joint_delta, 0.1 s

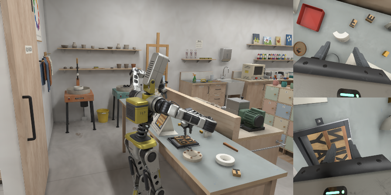R joints 63 57 -79 135 -118 81 0, 341 -156 72, 21 15 -97, 96 -23 17, 38. L joints -28 133 15 96 -78 47 23, 532 415 255, 48 19 -86, -5 -97 -25, 70. Torso joints 473. Base. Camera -835 -1272 745, 54 81 -23, 83 -55 2

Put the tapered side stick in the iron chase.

R520524508450489502431500
